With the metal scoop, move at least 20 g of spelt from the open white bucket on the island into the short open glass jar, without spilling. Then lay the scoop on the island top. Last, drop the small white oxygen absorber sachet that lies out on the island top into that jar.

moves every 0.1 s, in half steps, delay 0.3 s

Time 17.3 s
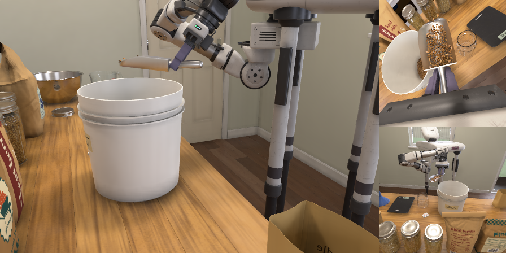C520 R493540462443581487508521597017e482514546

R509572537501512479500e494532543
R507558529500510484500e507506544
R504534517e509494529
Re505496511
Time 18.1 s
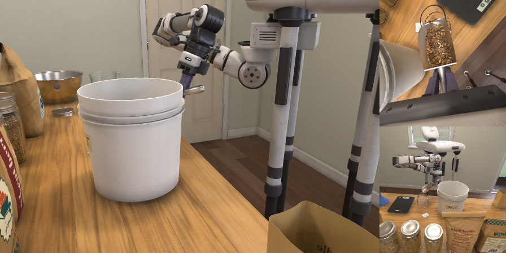C520 R496563477464593495529516594017e482521563

hold
R494498500500500492500
R488494501498500484500
R482492500494500475500
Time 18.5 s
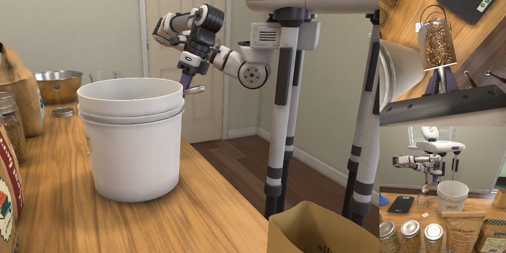C520 R496563477463593495529516594017e482521563

R480488501493500473500e494534524
R482482500493502471500e502514526
R483478498491504471500e511496526
R485476498490506469500e505506521
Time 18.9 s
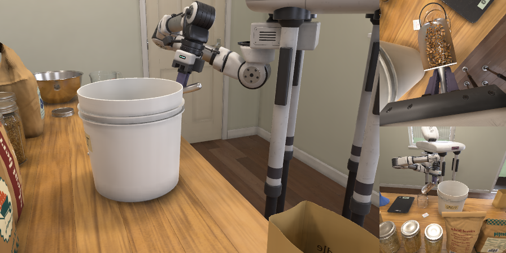C520 R494562477473596494531515594017e481525565

R483476498491506471500e498520515
R481478499491506471500e494528508
R480480501491506471500e494528508
R480480501490506469500e493530506
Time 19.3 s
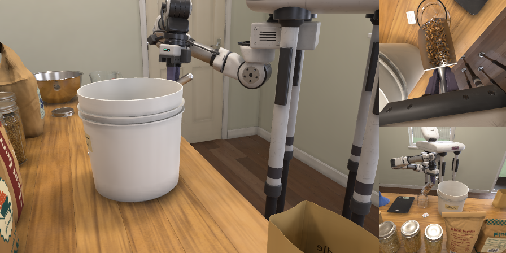C520 R490557477497599487537513592017e481529570

R478480501488508470500e493532506
R475480500488508468500e493536504
R471476501485510465500e493538504
R466472502484512459500e496536507
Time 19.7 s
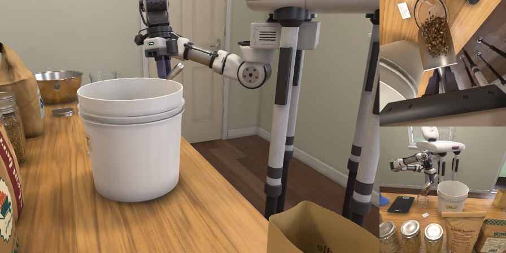C520 R486554477514597481542511590017e480533571

R458470506481516457500
R455472509479518456500
R453476512477520456500
R452480516475520459500
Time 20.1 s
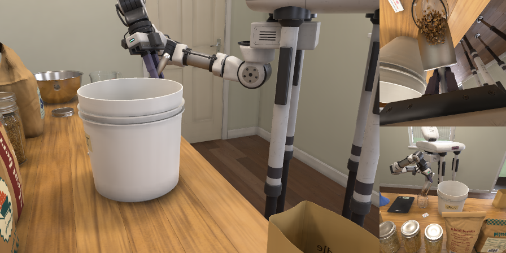C520 R480549477536588470551508586017e479540572

R453484520474522461500
R454488524472524462500
R455494526472524462500
R458498529470524464500
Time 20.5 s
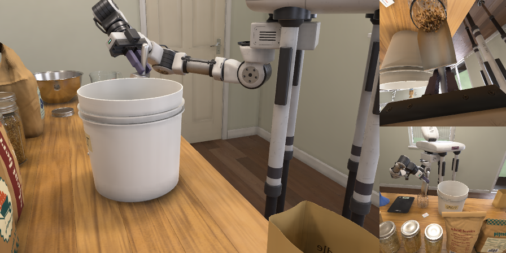C520 R470544479556568452564503577017e478551574

R461500532471524466500
R469502532472522472500
R476504527476518477500
R487504516486510487500
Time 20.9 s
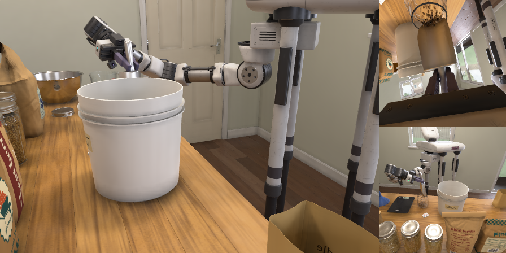C520 R461542485560540431576498565017e481566579

hold
hold
R500500500500500500500
hold
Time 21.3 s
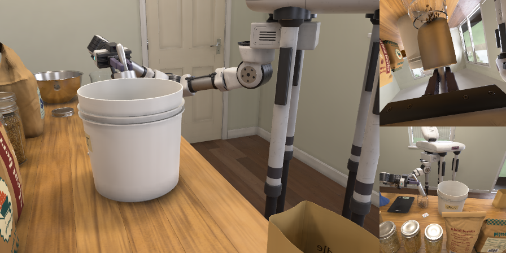C520 R456543490556518419583494556017e486579583

hold
hold
hold
hold
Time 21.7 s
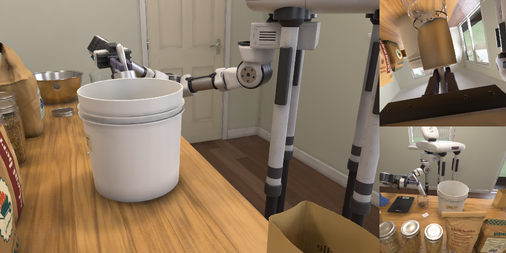C520 R456543490556518419583494556017e486579584

hold
hold
hold
hold
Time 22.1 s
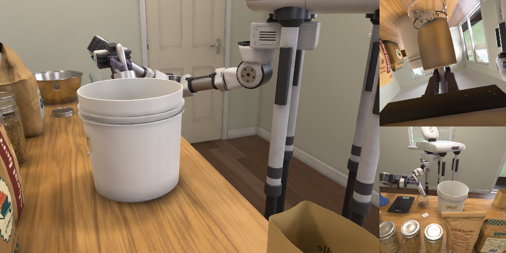C520 R456543490556518419583494556017e486579584

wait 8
R497496503503500503500
R492494508508500506500
R489490513511500510500
R489486513511500510500e494456508
R488484511511502510500e494454508
R490484511511502510500e495460505
R490486511508500508500
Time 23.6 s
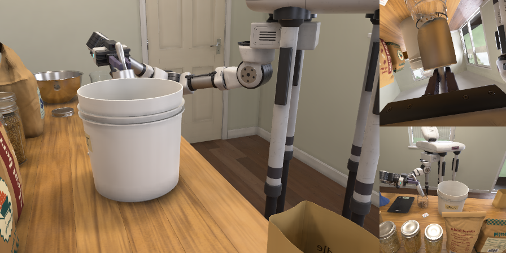C520 R455542492555524420583495556017e485575584

R490488511505500505500
R492490508505500503500
R496490507505500503500
R502486500506500507500
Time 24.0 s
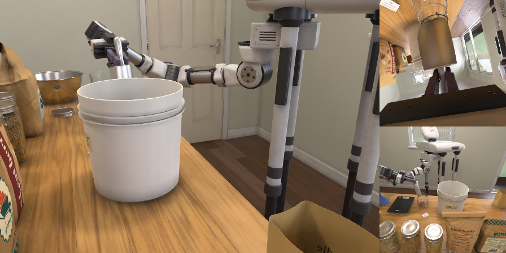C520 R452539494553534422583497555017e484566585

R508478492509500510500
R519464479518500516500
R526456471523500519500
R521468476518500514500
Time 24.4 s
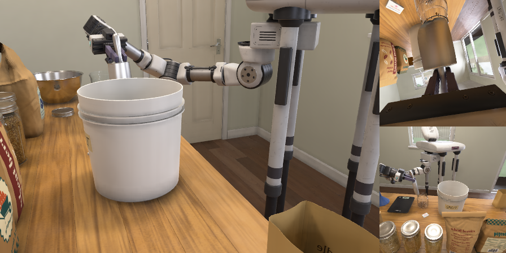C520 R451537495552538423584497555017e484563585

R508488492506500507500
R498500500
hold
hold
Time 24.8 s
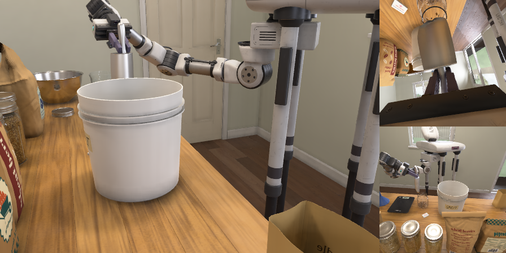C520 R456529490547553429584500555017e482552582

hold
hold
hold
hold
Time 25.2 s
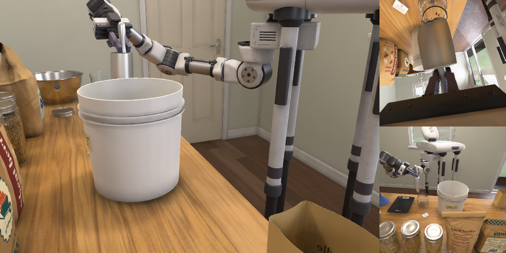C520 R455529490546553429584500555017e482552582

hold
R508520492e504506509
R518542481e505524511
R523560476
R519560479
R501534498
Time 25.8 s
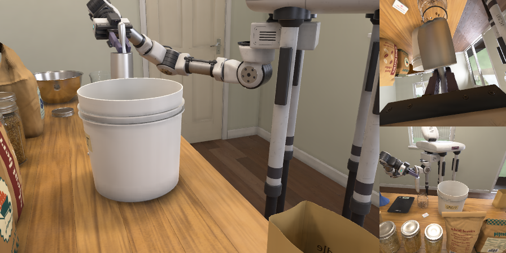C520 R456531490546553429584500555017e483552583

R485502516
R476482529
R478480526
R487484514e499478502
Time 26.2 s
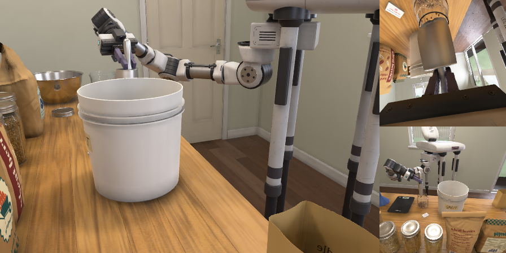C520 R459541486546553429584500555017e483560584

R500484498502500501500
R511466487508500506500
R516450482511500510500
R515460486508500508500
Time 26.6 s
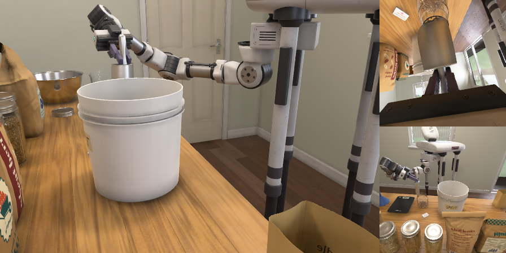C520 R455538491547553429584500555017e483556584

R507484494
hold
hold
hold
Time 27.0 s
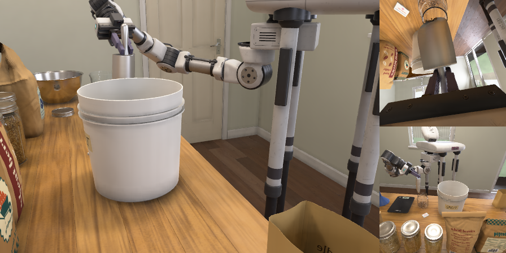C520 R458530488544559432584501555017e482548582

hold
hold
hold
hold
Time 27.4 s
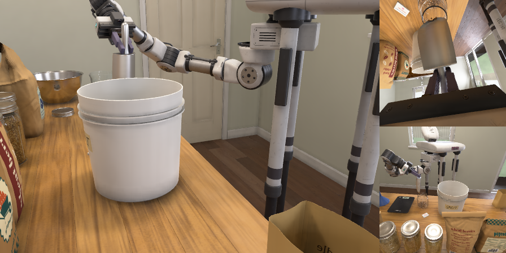C520 R458530488544559432584501555017e482549582

hold
hold
hold
hold
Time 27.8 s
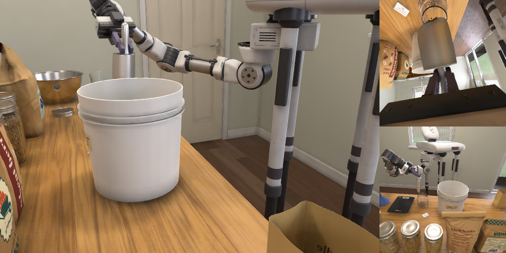C520 R458530488544559432584501555017e482549582

R490512502511500510500
R479528505521502519500
R469544508530502530500e503456497
R461554510536500536500e505452497
R456562513541498539500e504456493
R454566514541498539500e501464487
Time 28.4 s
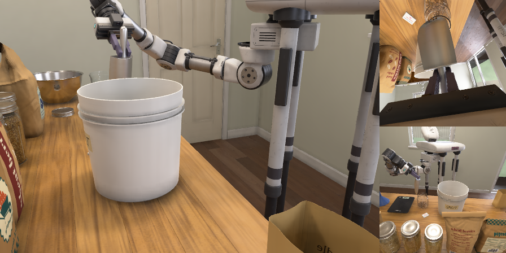C520 R455534488538568438584503554017e482546581

R452572514540496537500e501470487
R449576517542494537500e498474484
R447582519544494534500e498478484
R445586520546494534500e495482479
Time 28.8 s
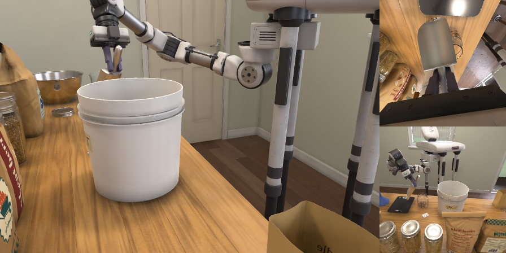C520 R446547491516590460581511558017e483538580

R442590523547494532500e494488477
R442592523547494530500e490490469
R442594523548494527500
R446594522548494525500
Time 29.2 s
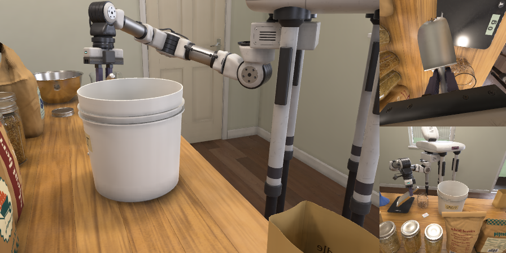C520 R435564495494599490575511565017e482533576

R451594518545496522500
R460590514537496517500e483516457
R477578508523498509500e486520470
R492560502509498504500e490524486
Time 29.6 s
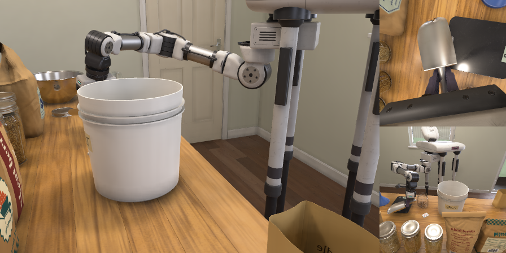C520 R422586500474593525571501570017e478534566

R500542500e496520499
R500530500500500500517
hold
hold
